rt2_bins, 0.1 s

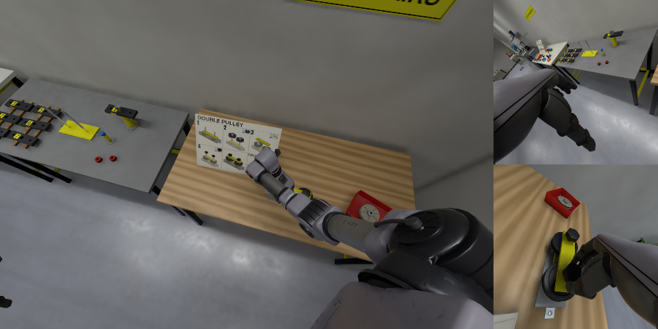R 328 -395 967, 1 -1 -100, -98 -18 -1, 31, tips 14 24 124, 23 71 126, 5 70 125, -12 43 56, -28 40 51. L 592 425 1312, 0 0 -100, -100 0 0, 96, tips 15 12 123, 26 -105 124, 5 -106 125, -16 -106 122, -40 -102 103. Base. Camera 205 -43 1883, 32 -30 -90, -69 -73 0

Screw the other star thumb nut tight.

0 128 128 128 128 128 128 212 128 128 128 128 128 128 128 128 128 128 128 128 128 128 128 128 128 128 128 128 128 0 128 128 128 128 128 128 128 128 128 128 128 128 128 128 128 128 128 128
